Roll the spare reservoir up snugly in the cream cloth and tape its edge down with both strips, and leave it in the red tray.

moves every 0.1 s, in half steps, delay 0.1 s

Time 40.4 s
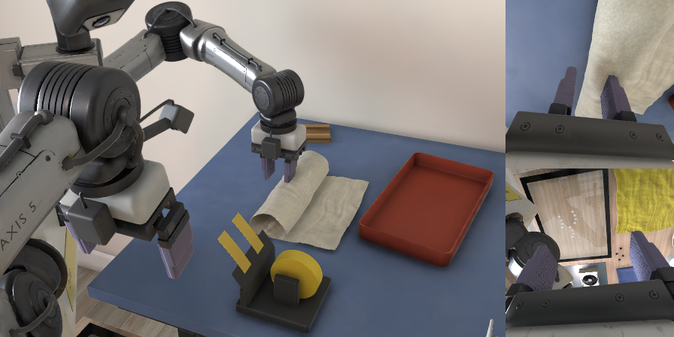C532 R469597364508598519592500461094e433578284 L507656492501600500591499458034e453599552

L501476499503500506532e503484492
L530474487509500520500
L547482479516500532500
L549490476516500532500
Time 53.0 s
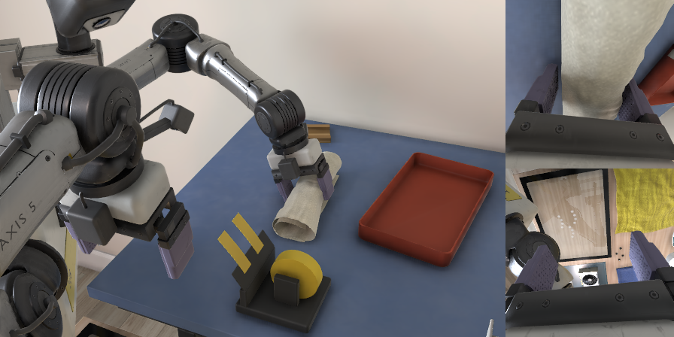C532 R469597364508598519592500461094e433578284 L524664484531594486586466462074e456606551

hold
hold
hold
hold
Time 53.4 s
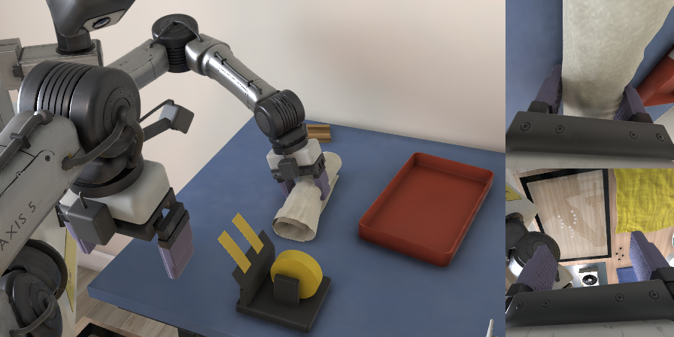C532 R469597364508598519592500461094e433578284 L524664484531594486586466462052e456606551

hold
hold
hold
L486488506503500506490
L470480513507500516500
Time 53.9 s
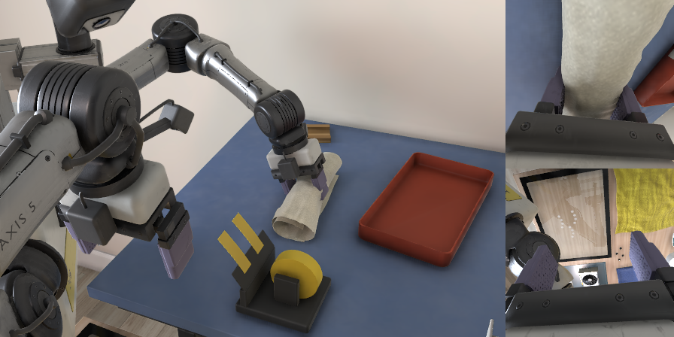C532 R469597364508598519592500461094e433578284 L523664485530594487587467462052e456606551

L459482519514500531500
L455492520520500545500
L456496519524500552500
L455498517524500555500
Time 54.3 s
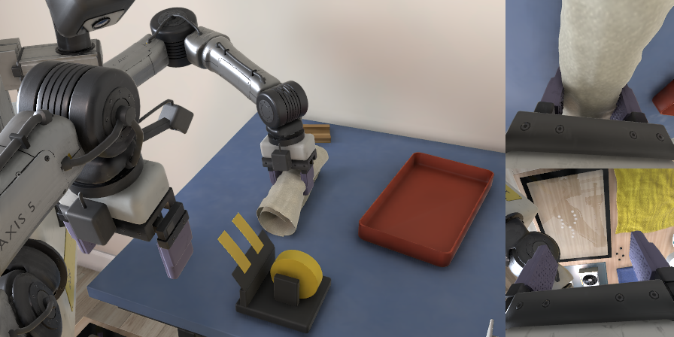C532 R469597364508598519592500461094e433578284 L515662488507600497591492460051e457602550

L453498519523500554500e531484466
L452502520523500551500e527490470
L459510519516502535500e515498484
L469520514509500520516
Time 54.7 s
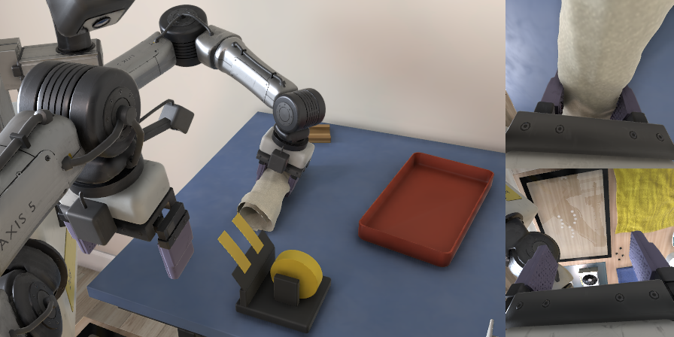C532 R469597364508598519592500461094e433578284 L505663493469594514586533462051e463600543

L480514509
hold
hold
hold
